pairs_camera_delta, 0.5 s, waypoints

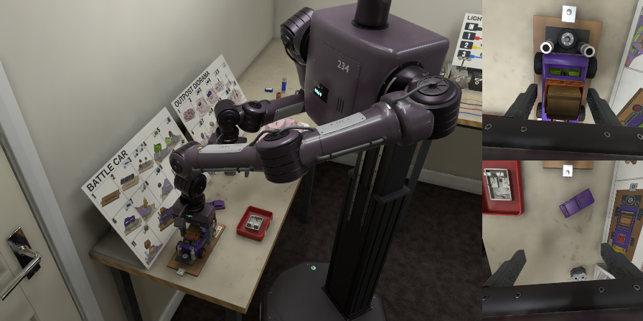R -40 29 1287, 0 78 62, -97 -16 20, 110. L -130 219 1171, 0 78 62, -93 -22 29, 72. Base. Camera 946, 0 -78 -62

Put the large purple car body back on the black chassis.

R: position x=+0 y=+0 z=+0 grip=+1 | L: position x=+2 y=-34 z=-28 rotation rx=+0.0 ry=+0.4 rz=-0.5 grip=+8 | base forward=+0 left=+0 turn_left=+0.0
